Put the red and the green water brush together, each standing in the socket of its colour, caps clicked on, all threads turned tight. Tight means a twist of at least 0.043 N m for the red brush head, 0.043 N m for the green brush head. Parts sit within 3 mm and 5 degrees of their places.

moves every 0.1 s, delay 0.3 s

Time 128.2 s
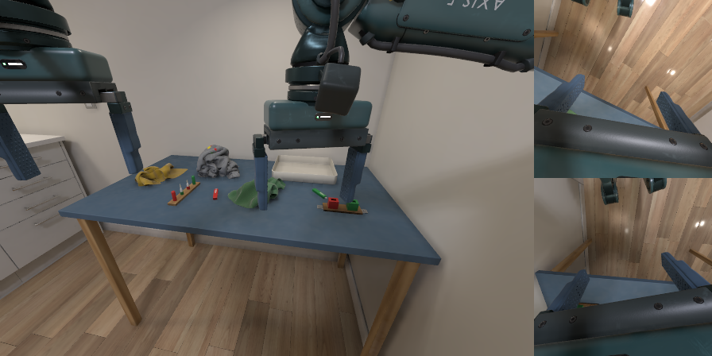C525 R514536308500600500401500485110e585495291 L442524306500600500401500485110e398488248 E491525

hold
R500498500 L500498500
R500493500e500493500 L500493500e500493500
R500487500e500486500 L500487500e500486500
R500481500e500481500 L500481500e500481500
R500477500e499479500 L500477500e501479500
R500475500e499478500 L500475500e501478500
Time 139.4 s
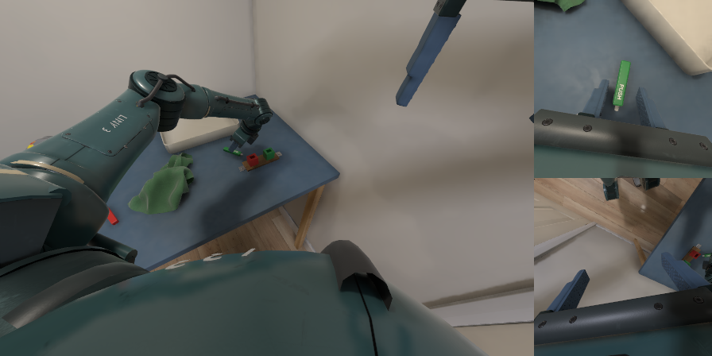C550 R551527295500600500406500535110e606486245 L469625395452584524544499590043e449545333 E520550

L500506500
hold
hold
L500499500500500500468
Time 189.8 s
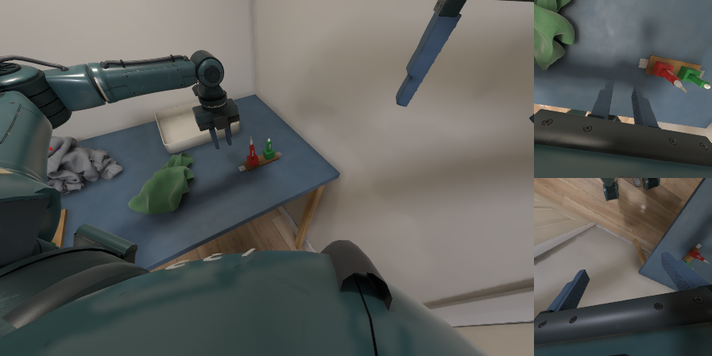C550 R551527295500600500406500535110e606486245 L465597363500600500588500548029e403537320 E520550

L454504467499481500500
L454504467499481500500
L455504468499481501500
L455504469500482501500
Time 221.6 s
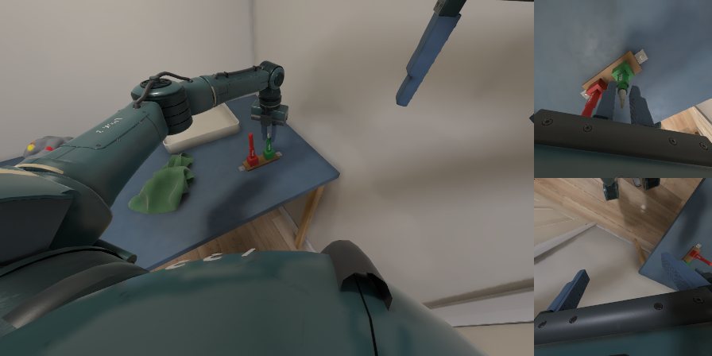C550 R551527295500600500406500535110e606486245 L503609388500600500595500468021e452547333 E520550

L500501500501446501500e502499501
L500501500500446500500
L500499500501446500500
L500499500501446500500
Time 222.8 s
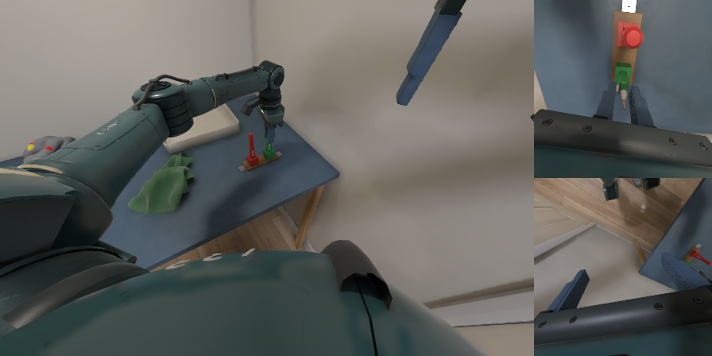C550 R551527295500600500406500535110e606486245 L503609388500600500464500593021e452548333 E520550

L500501499501446500500
L500500500500446500500
L500499500500446500500e502498501
L500500500501446501500
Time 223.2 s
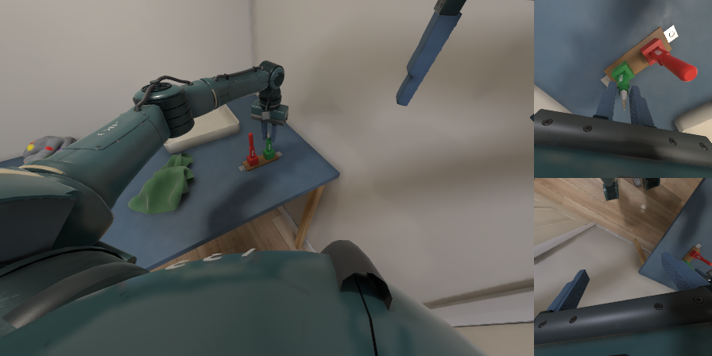C550 R551527295500600500406500535110e606486245 L503609388500600500404500527021e453549333 E520550

L500500500501446500500
L500500500501446500500
L500500500501446500500
L501501500500446500500e501499499
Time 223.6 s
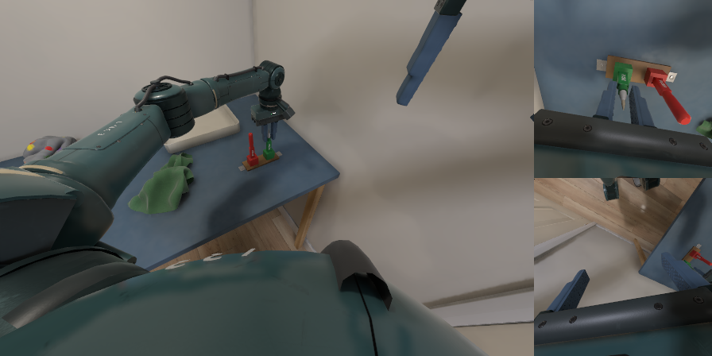C550 R551527295500600500406500535110e606486245 L503609388499600500410499457021e453549333 E520550

L500501500500446500500
L500499500501446500500
L499500500501458500485
L499500500500480500500
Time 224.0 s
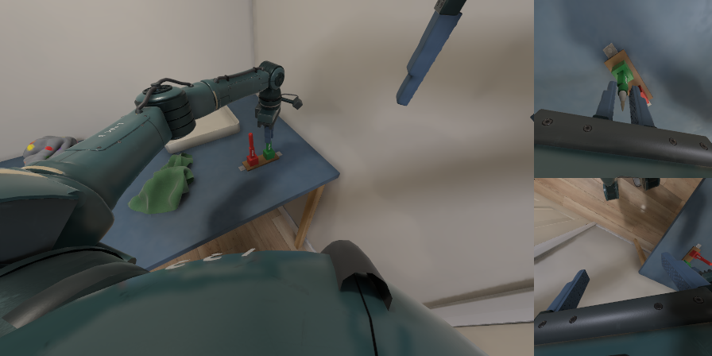C550 R551527295500600500406500535110e606486245 L503609388500600499480499402021e453550333 E520550

hold
hold
L501500500500514500500
L501500500500537500500
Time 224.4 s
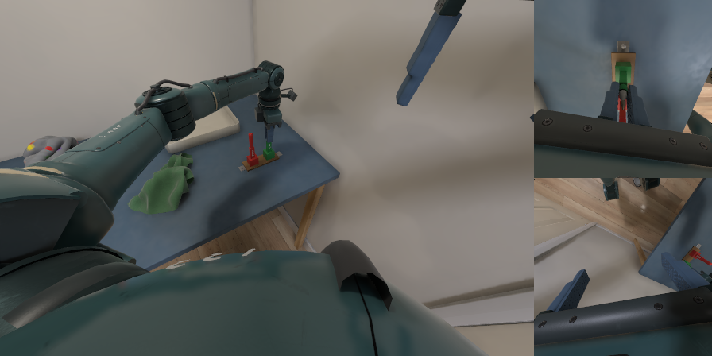C550 R551527295500600500406500535110e606486245 L503609388500600500528500404014e453551332 E520550

L500500500499553500500e500496500
L500500500499558500500
L500500499499558500500
L500500499499558500500
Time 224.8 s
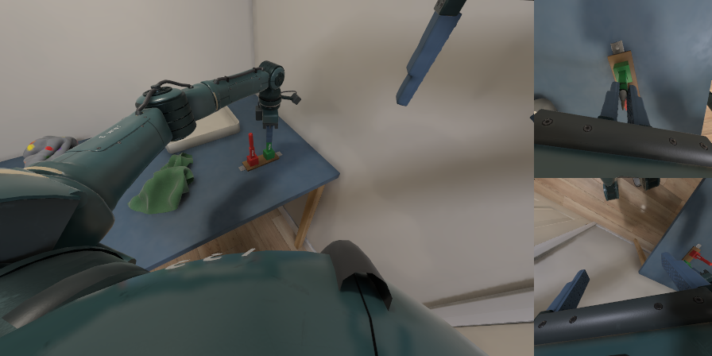C550 R551527295500600500406500535110e606486245 L503609388500600500492500400013e453551332 E520550

L500500500499559500500e499496500
L500500500499559500500
L500500500499559500500
L500500500499559500500
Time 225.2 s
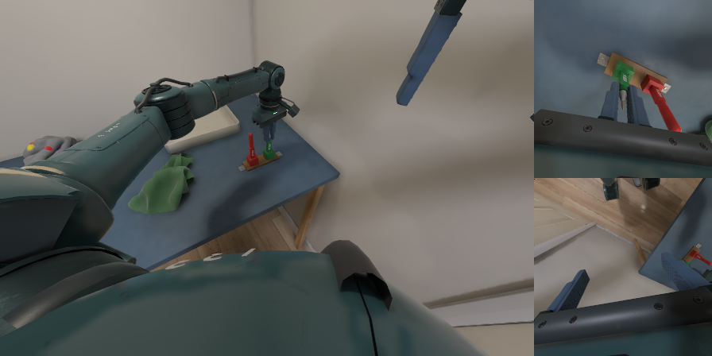C550 R551527295500600500406500535110e606486245 L503609388500600500418500443013e453550333 E520550

L500500499499559500500
L500500499499558500500
L500500500499559500500e502497501
L500500500499559500500
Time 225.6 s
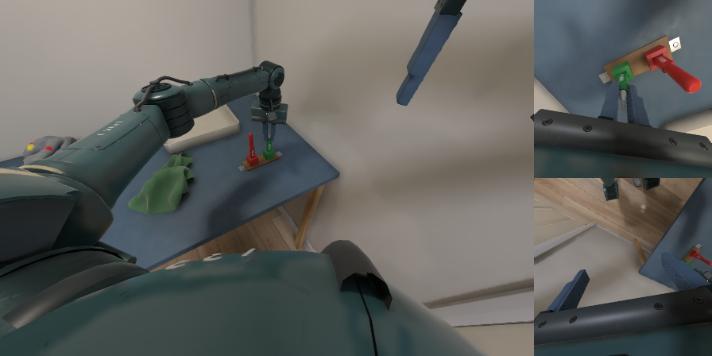C550 R551527295500600500406500535110e606486245 L503609388500600500404500528013e452549333 E520550

L500500500499558500500
L500500500499558500500
L500500500500559500500e500497501
L500500500500559500500
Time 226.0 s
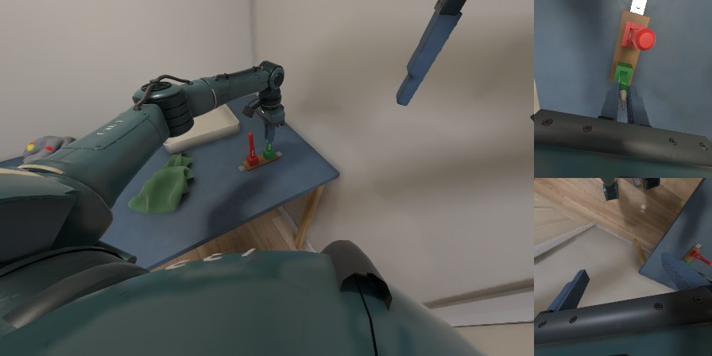C550 R551527295500600500406500535110e605486245 L503609388500600500461500592013e452549333 E520550

L500500500499559500500
L500501500499559500500
L500500500500559500500e498498500
L500500499500559500500
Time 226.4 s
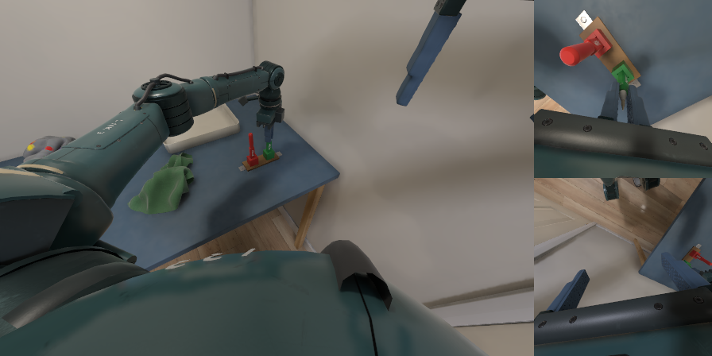C550 R551527295500600500406500535110e606486245 L503610388500600500547500588013e453548333 E520550

L500500500499559500500
L500500500499558500500
L500500500499546500500
L499500500500523500500e498497500
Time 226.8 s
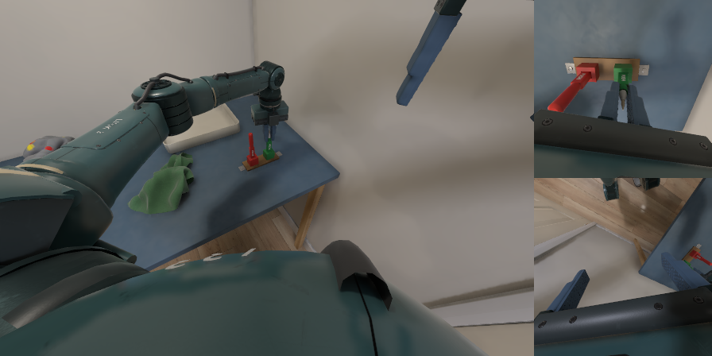C550 R551527295500600500406500535110e606486245 L503610388500600500598500518013e452548333 E520550

hold
hold
L500500500
L500500500500500501510
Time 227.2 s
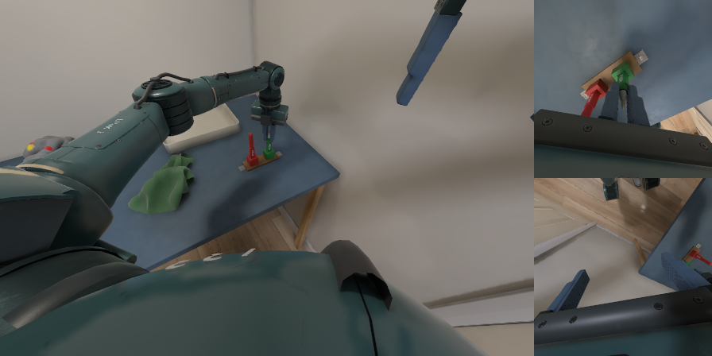C550 R551527295500600500406500535110e606486245 L503610388500600500594500466013e453548333 E520550

L500500500500500500508
hold
hold
L500500500500488501500
L500500500500466501500
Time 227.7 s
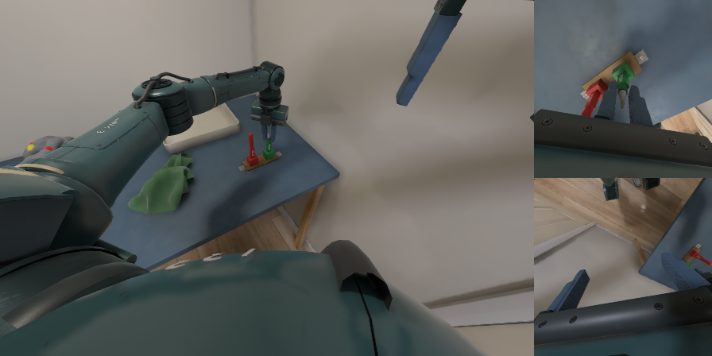C550 R551527295500600500406500535110e605486245 L503610388500600500594500466022e452547333 E520550

L500500500501451500500
L500500500501447500500e499499500
L500500500500446500500
L501500500501446500500
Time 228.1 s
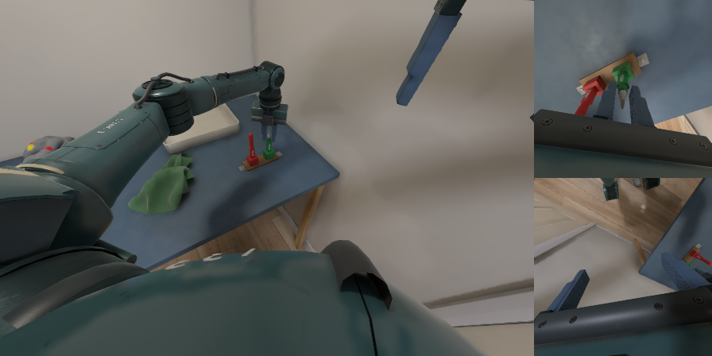C550 R551527295500600500406500535110e606486245 L503610388499600500598501480021e453548333 E520550

L500500499501446500500
L499500500500446500500e500499500
L500500500500446500500
L501500500501446500500
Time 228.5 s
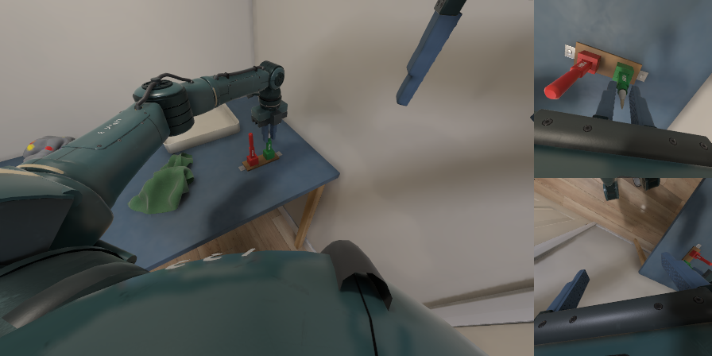C550 R551527295500600500406500535110e606486245 L503610388500600500576500565021e453548333 E520550

L500501500501446500500
L499500500500447500500
L500500500500446500500e501498500
L500500500501446500500
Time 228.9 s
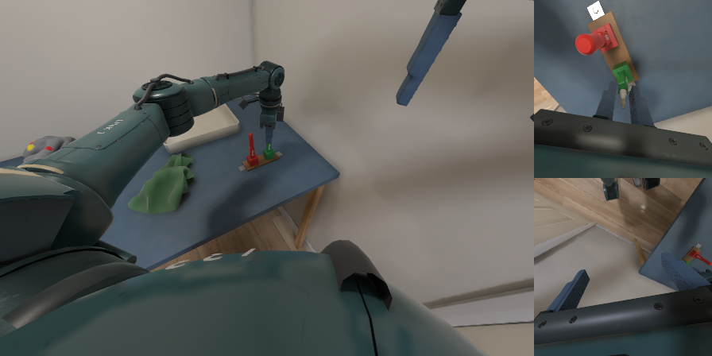C550 R551527295500600500406500535110e605486245 L503610388500600500505500600021e453548333 E520550

L500499500501446501500
L500500500500446500500
L500500500500446500500
L500500500501447500500e498498500
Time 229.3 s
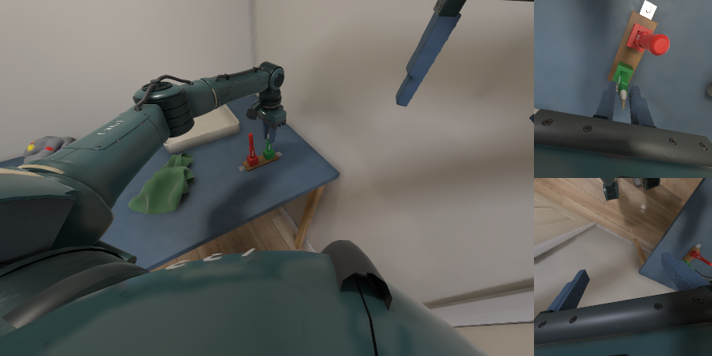C550 R551527295500600500406500535110e606486245 L503610388500600500438500579021e452549333 E520550

L500500500501446500500
L500500500501446500500
L500501500500458500500
L501500500500480500500
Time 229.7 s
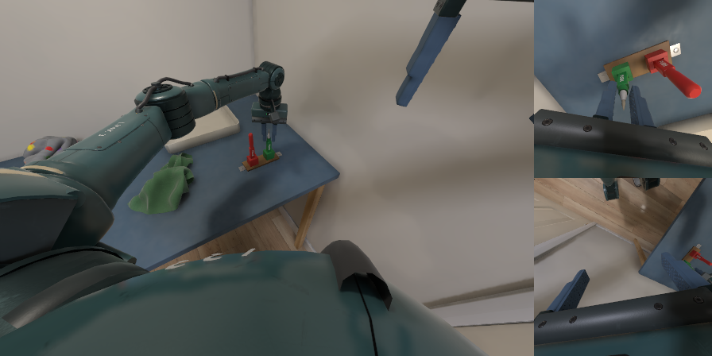C550 R551527295500600500406500535110e606486245 L503610388500600500400500499021e453549333 E520550

hold
hold
L500500500500501500485
hold
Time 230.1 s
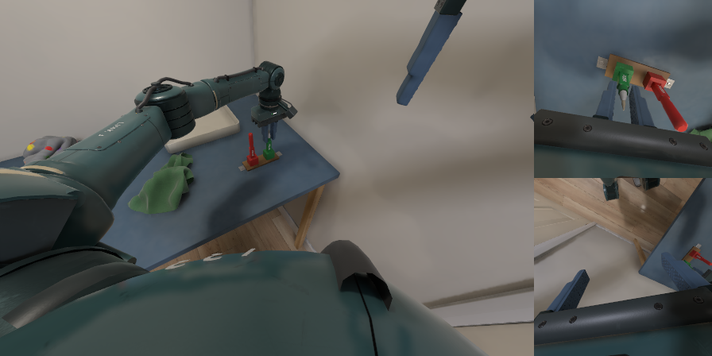C550 R551527295500600500406500535110e606486245 L503610388500600500417500445021e453550333 E520550

L499500500500500500500
hold
hold
L500500500
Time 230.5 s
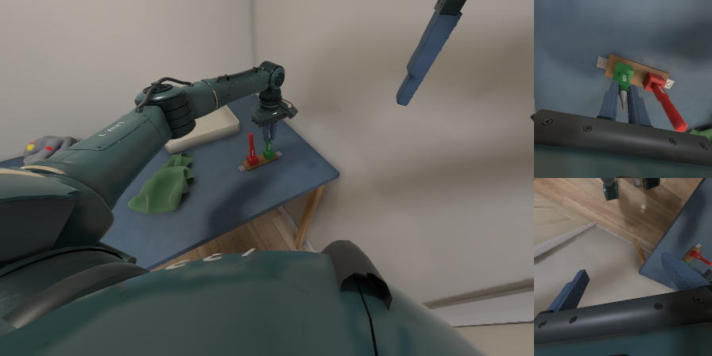C550 R551527295500600500406500535110e606486245 L503610388500600500417499444014e453550333 E520550

L500500500500512500500
L500500500500535500500
L500500500499550500500
L500500500499554500500e502497501
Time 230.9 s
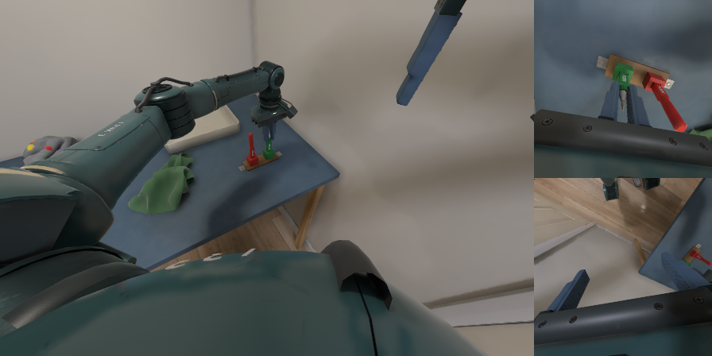C550 R551527295500600500406500535110e606486245 L503610388500600500417500444013e453550333 E520550

L500500500499555500500
L500500500500555500500
L500500500500555500500
L500500500499555500500e499497499
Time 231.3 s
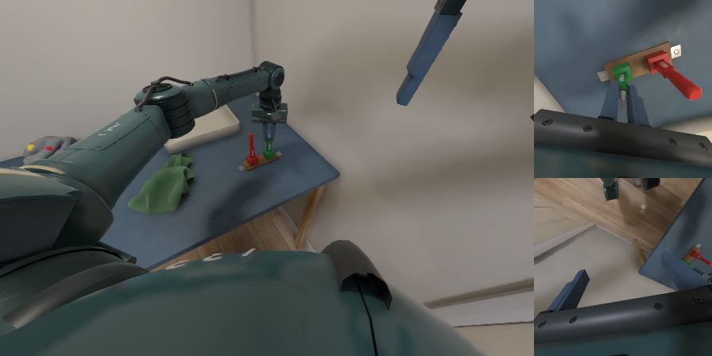C550 R551527295500600500406500535110e606486245 L503610388500600500401500516013e453549333 E520550

L500500500499555500500
L500500500499555500500
L500500499499555500500
L500500499500555500500e499497501
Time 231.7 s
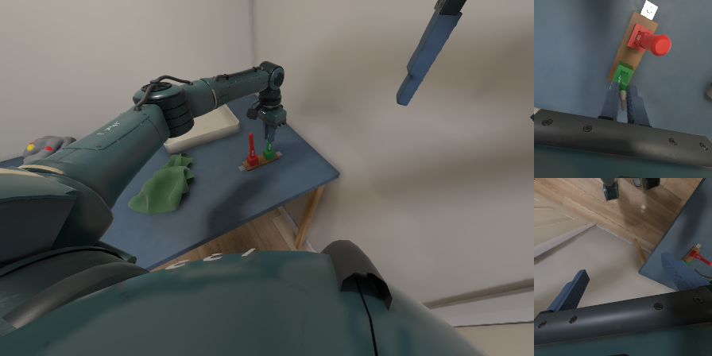C550 R551527295500600500406500535110e606486245 L503610388500600500446500584013e453549333 E520550

L500500500500546500500
L500500500499531500500
L500501500499521500500
L500500500500518500500
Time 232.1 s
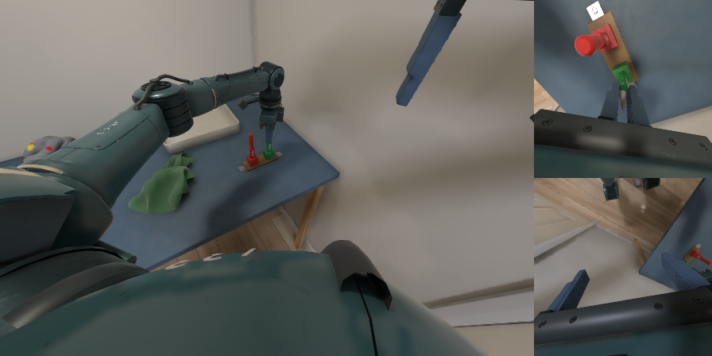C550 R551527295500600500406500535110e606486245 L503610388500600500524500597013e452549333 E520550

L500500499500517500500
L500500499500517500500
L500500500500517500500
L500500500499517500500
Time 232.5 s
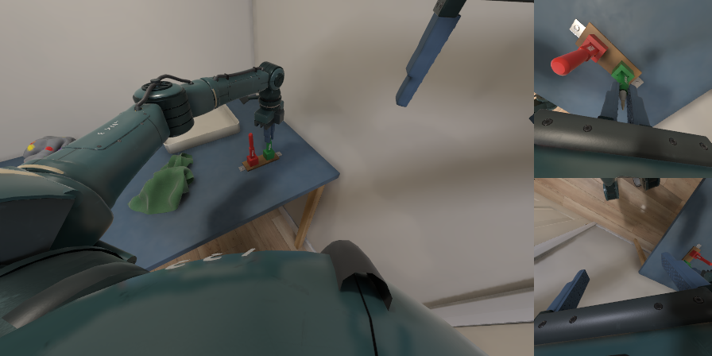C550 R551527295500600500406500535110e606486245 L503610388500600500555500584013e453548333 E520550

L500500500499517500500
L500500500500517501500
L500500499500517501500
L500500499500517500500
